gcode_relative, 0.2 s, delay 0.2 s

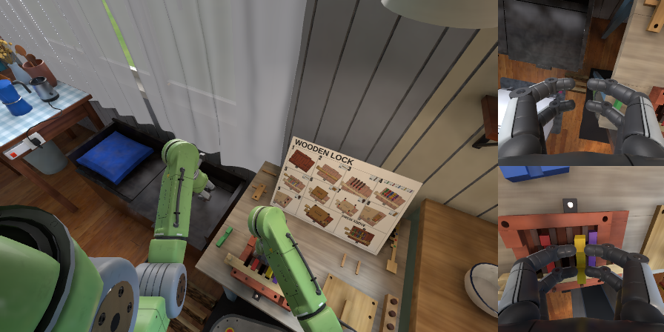R 344 -8 878, -4 -17 -98, -26 -95 18, 10, tips 18 -13 130, 18 12 130, -18 13 130, -18 -13 131. L 486 298 960, 16 4 -99, -11 -99 -6, 15, tips 18 15 131, 18 -16 130, -18 -16 131, -18 16 131. Base. Camera 105 19 1657, 61 15 -78, 24 -97 0

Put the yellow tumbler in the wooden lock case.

T1 G91 G1 X0.0 Y0.0 Z0.0 A0.0 B0.0 C0.0 S0.0
T2 G91 G1 X0.0 Y0.0 Z0.0 A0.0 B0.0 C0.0 S14.9
